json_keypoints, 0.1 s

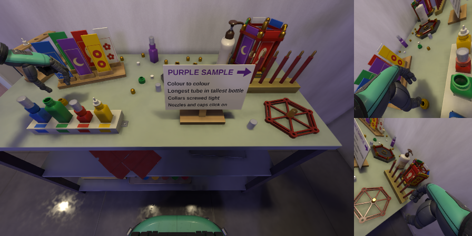R 539 -526 1050, -1 0 -100, 87 49 0, 38, tips 15 20 124, 23 73 125, 6 73 125, -10 40 66, -21 39 60. L 573 422 893, 1 -2 -100, -73 68 -2, 43, tips 15 -17 124, 24 -76 126, 6 -76 125, -10 -40 66, -21 -40 59. Base. Head 0 40. Camera 171 0 1219, 61 0 -79, 0 -100 0
{"right": {"points": [539.6, -526.4, 1170.3, 513.5, -540.1, 1050.4, 563.8, -511.5, 1050.1], "thumb": [15.3, 20.5, 124.3], "index": [23.4, 73.3, 125.4], "middle": [6.3, 73.4, 125.1], "ring": [-9.6, 39.6, 65.6], "little": [-21.4, 39.4, 59.7]}, "left": {"points": [572.2, 425.2, 1013.3, 549.7, 443.9, 892.7, 596.1, 401.0, 893.9], "thumb": [14.8, -17.5, 124.5], "index": [23.9, -75.8, 125.6], "middle": [6.0, -75.5, 125.3], "ring": [-9.8, -40.0, 65.7], "little": [-21.3, -39.6, 59.2]}, "base": [0.0, 0.0, 0.000], "head": [0.000, 0.705]}

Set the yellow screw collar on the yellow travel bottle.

{"right": {"points": [539.5, -526.4, 1170.2, 513.2, -540.2, 1050.4, 563.9, -511.4, 1050.1], "thumb": [15.3, 20.1, 123.9], "index": [23.5, 73.6, 125.1], "middle": [6.1, 73.0, 125.0], "ring": [-9.7, 39.5, 65.7], "little": [-21.1, 39.5, 59.0]}, "left": {"points": [569.4, 450.5, 986.9, 546.0, 471.3, 866.8, 594.3, 430.5, 867.0], "thumb": [14.9, -17.4, 124.3], "index": [23.9, -75.4, 125.6], "middle": [6.0, -76.4, 124.9], "ring": [-9.8, -39.8, 65.9], "little": [-20.7, -38.6, 59.8]}}
